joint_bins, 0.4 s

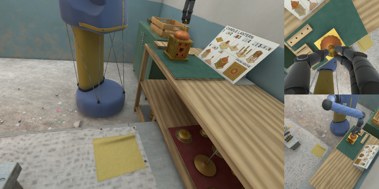R joints 131 19 -114 111 -70 27 -94, 696 -12 1073, 9 -4 -100, 4 -100 4, 16, tips 0 -20 176, 15 18 178, -15 19 178. Torso joints 588. Camera 893 -1065 1191, -28 76 -59, 88 45 16

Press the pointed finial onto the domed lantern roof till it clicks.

127 128 128 130 129 124 130 2 128 128 128 128 128 128 128 128 128 128
